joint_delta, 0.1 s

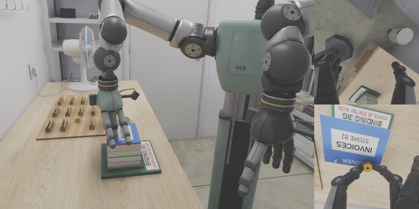R joints -32 117 25 114 -71 16 86, 441 -432 127, 0 0 -100, 72 69 0, 18, tips 0 -16 145, 23 104 128, 0 20 146, -23 104 128. L joints 118 1 -120 75 -68 34 -48, 592 -1 178, 1 -1 -100, 86 -51 2, 126, tips 0 73 145, 23 -71 147, 0 -71 147, -23 -71 147. Torso joints 773. Base. Camera 1077 -91 485, -90 -27 -34, -29 96 3

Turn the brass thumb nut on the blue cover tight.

R491499508495499499789485t500512495i500500500m500485495r500500500 L498498499498501500499499t500500500i500500500m500501500r500500500 T501 B500500500
